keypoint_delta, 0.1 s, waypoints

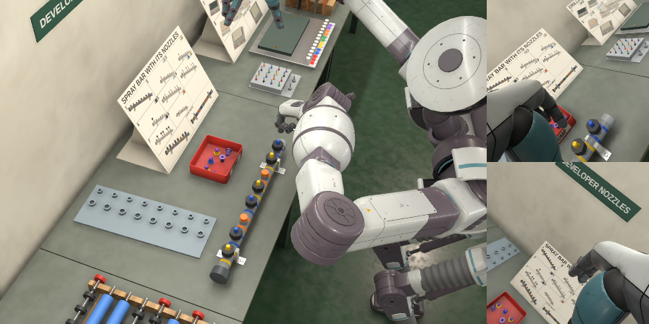R 63 897 1356, 0 100 0, -99 0 10, 119, tips 21 -14 152, 30 130 154, 6 130 155. L 191 1195 1213, -1 100 1, 70 2 -71, 45, tips 21 -13 153, 21 -103 155, 9 -55 93. Base. Camera 1398, 3 73 68, 100 -4 0

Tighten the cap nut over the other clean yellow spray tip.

R499500500t500500500i500500500 L513488496499500502505501496t500500500i500499500m500500500 B500500500
